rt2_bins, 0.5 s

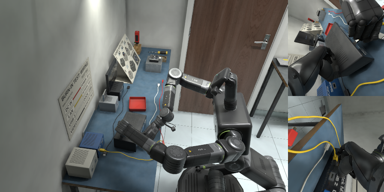R 547 91 36, 71 -5 -70, 7 100 0, 4, tips 20 33 107, 18 58 109, 6 45 62, -10 43 56, -22 42 51. L 661 114 83, 34 -5 -94, 11 99 -1, 11, tips 18 -28 106, 17 -66 108, 6 -44 74, -10 -40 66, -22 -39 59. Base. Camera 415 1005 1112, 11 -78 -62, -99 -15 2

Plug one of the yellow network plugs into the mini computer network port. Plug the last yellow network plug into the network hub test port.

0 131 127 128 128 128 128 255 128 128 128 128 128 128 128 128 128 128 128 128 128 128 128 128 128 128 128 128 128 218 128 128 128 128 128 128 128 128 128 128 128 128 128 128 128 128 128 128
